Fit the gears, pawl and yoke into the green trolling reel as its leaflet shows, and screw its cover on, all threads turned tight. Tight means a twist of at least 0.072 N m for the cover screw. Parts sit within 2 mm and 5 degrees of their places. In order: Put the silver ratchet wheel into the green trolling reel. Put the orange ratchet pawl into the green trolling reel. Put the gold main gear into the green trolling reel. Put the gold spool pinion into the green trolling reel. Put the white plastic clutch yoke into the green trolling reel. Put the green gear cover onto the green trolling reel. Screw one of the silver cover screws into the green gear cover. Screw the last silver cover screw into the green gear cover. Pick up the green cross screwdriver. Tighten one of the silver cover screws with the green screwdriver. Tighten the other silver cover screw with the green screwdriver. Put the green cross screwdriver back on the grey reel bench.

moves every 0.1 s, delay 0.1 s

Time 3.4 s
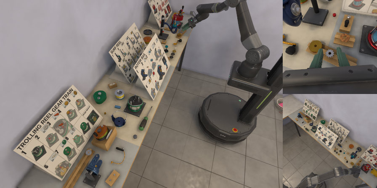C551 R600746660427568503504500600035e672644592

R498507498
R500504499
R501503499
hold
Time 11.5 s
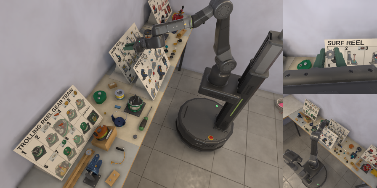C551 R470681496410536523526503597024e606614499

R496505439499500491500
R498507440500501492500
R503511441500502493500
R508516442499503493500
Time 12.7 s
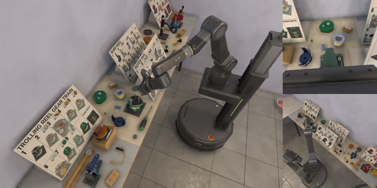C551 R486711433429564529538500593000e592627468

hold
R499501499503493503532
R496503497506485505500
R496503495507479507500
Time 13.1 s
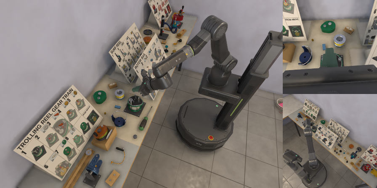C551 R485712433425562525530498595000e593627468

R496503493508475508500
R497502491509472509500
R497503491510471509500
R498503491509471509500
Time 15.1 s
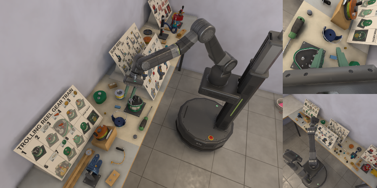C551 R477719426470584454409461488032e581634473

R502505514523479493500
R502505514523479493500
R502506514521480494500
R503506513519482494500
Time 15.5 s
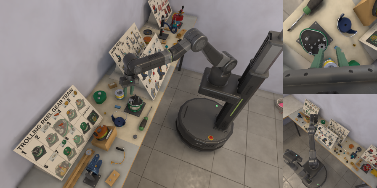C551 R477722432491598480416482449032e572645467

R505508510515486495500
R505510506511490496500
R504506504506494498500
hold
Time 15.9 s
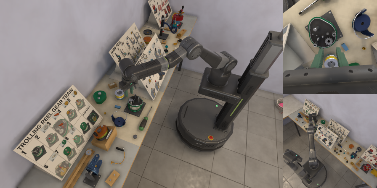C551 R479725436500600500427500432032e567654462

hold
R501500500
hold
hold
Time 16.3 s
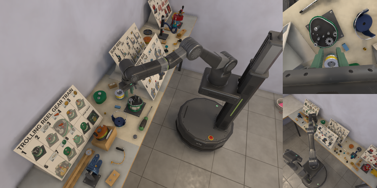C551 R479726436500600500427500431032e567655461

R503505498
R506516495
R507521495
R506520496
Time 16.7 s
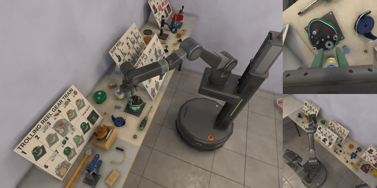C551 R480731434500600500427500431032e567655461

R504514497499501500500
R502508499
R502504501
R502502501
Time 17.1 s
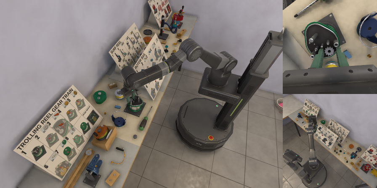C551 R481737433500600500427500432032e567656460

R501500500
hold
R501500500
hold
R501500500500500500468
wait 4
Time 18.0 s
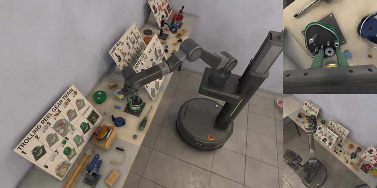C551 R481737433500600500427500432032e567656460

hold
hold
R502494501
R502486501
R501476501
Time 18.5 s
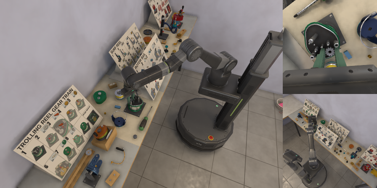C551 R481737433500600500427500432024e567656460

R501471501
R511473498500504500500
R527478494500511500500
R533486492501513500500
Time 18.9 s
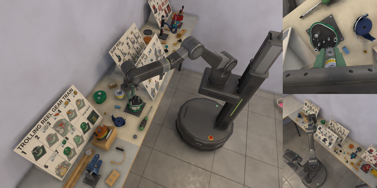C551 R484725432500600499423500436024e573648461

R528496494501512500500
R517501496500508500500
R507500499
hold
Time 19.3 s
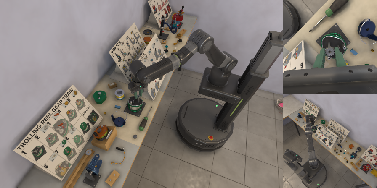C551 R494723430500600500415500448024e579642460

hold
hold
R502500501
R502503501
R502505500
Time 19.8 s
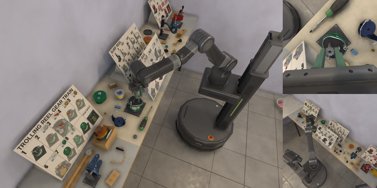C551 R494723430500600500415500448024e579642461

R502505500
R501504501
R501503501
R501504501
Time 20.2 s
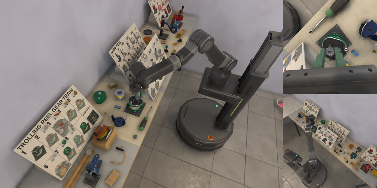C551 R494726430500600500415500448024e578642460

R502506500
R501509500
R501513501
R501516501
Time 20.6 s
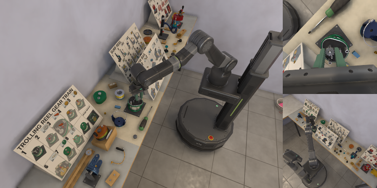C551 R494729430500600500415500448024e578643460

R502515500
R502512500
R501508501
R501505501
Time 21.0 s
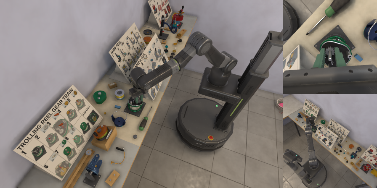C551 R494736430500600500415500448024e576645459

hold
R501501500500501500500
hold
hold
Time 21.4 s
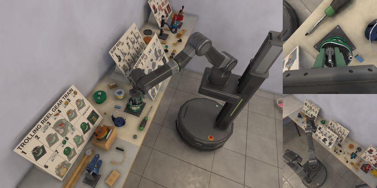C551 R494737430500600500414500448024e576646459

R501501500500500501510
R501501500500500501505
hold
R502501501
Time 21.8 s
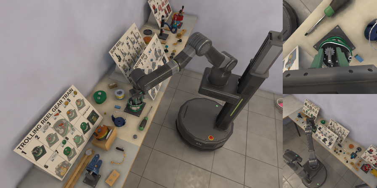C551 R494737430500600500414500448033e576646459

R501499500
R501491500
R501480500
R501470501
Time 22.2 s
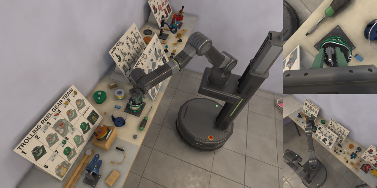C551 R494735430500600500414500448029e576645459

R498466502499501500500
R485461508498504501500
R471458517496507503500
R464461527494509503500
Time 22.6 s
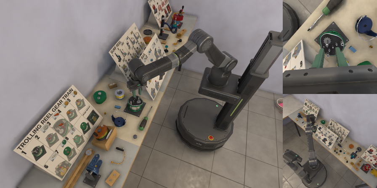C551 R489719432498600498412498452029e578643461

R463466535494509502500
R467470541494508502500
R473472546494508502500
R481475552493507501500
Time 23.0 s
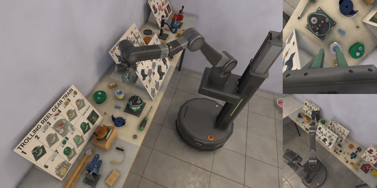C551 R474704449494599489407491465029e570646470

R487479555493505500500
R494481557493504499500
R501484558493502498500
R508487559493502497500
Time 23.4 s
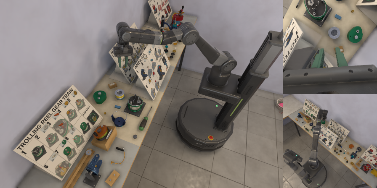C551 R469696473494598479404488473029e566646484

R513489559493502497500
R518490558493502497500
R522492557493502497500
R525493556493503497500
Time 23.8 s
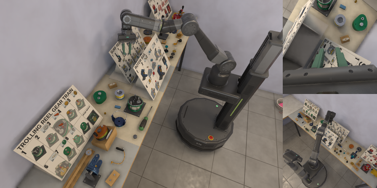C551 R477691502497594467403490478029e570639504

R527494555493504497500
R529495554493505497500
R531495553494507497500
R532495552495508497500
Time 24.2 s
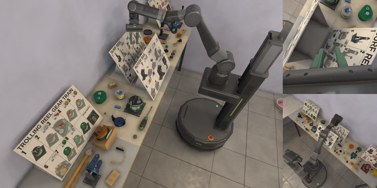C551 R488689524498591458401491485029e576635514

R533496552496509497500
R534498551496510496500
R533498547496509497500
R521499528498505498500
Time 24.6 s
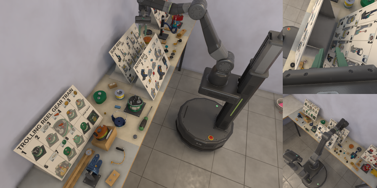C551 R504688549495587451400496502029e586629528

R507499508
hold
hold
hold
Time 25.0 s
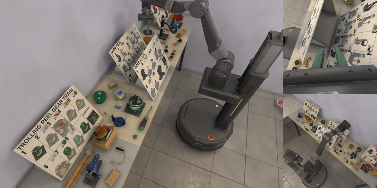C551 R506688551496587451400497503029e587629529

hold
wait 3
R517500520499505499493
R533501541497509498500
R541501549496510499500
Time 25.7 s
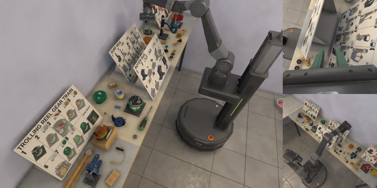C551 R513688560494586450401498510029e591627533

R541503547497509499500
R542504544498507500500
R543505542498506501500
R544507541498506502500
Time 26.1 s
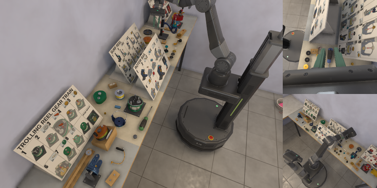C551 R532690580487584447402498522022e601625542

R545509539498505503500
R546510537499503504500
R547511536499502505500
R548513535500502506500
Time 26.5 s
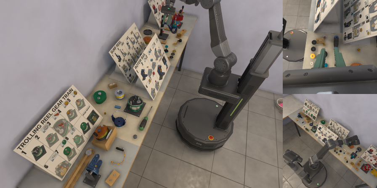C551 R549694595479581446404494527022e608624548

R548515534501502506500
R547516534502503505500
R546518535503504505500
R544520536503504503500
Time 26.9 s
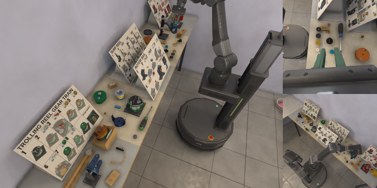C551 R571701611469580448406484532022e618625556

R542522537504505501500
R539524540505507498500
R537526543505508495500
R532527547506510492500
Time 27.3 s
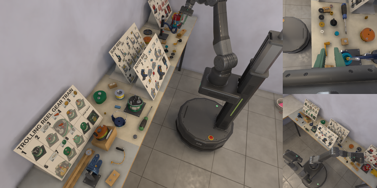C551 R589712629465582456410482539022e625630566

R528529549506512490500
R523530551506514488500
R520531551507516487500
R515532548507516487500
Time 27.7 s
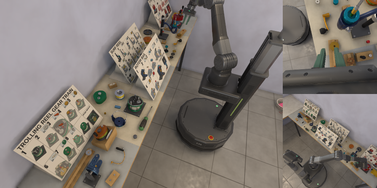C551 R603727654473592471418494557022e627645582

R511531543507515488500
R506529531506512491500
R501524519505509494500
R499513509503505497500
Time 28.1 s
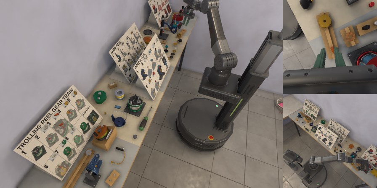C551 R607739668481596481429500570022e625654589

hold
hold
hold
hold
hold
